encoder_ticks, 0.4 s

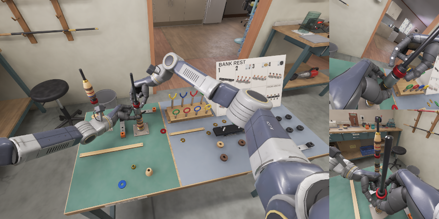R joints 16 80 -76 44 111 -66 -16, 621 1 191, -35 36 -86, 71 70 0, 20, tips 15 22 124, 16 71 125, 7 44 74, -10 40 66, -21 39 58. L joints 32 81 -124 71 70 18 95, 618 10 127, 3 -93 -38, -100 -4 0, 14, tips 16 -25 125, 16 -64 125, 6 -45 63, -10 -42 56, -22 -42 51. Torso joints 584. Base. Head -12 45. Camera 115 -17 646, 69 -15 -71, -21 -98 0
2232,2958,1188,2550,3312,1302,1870,20,15,22,124,16,71,125,7,44,74,-10,40,66,-21,39,58,2411,2967,640,2861,2846,2257,3124,14,16,-25,125,16,-64,125,6,-45,63,-10,-42,56,-22,-42,51,584,0,0,2048,1912,2561

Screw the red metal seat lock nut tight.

2146,2976,1228,2382,3349,1182,1698,20,15,23,124,16,70,125,7,44,74,-10,40,66,-21,39,59,2412,2967,640,2862,2846,2257,3122,0,16,-41,121,18,-49,121,6,-45,63,-11,-42,56,-22,-42,50,584,0,0,2048,1913,2561
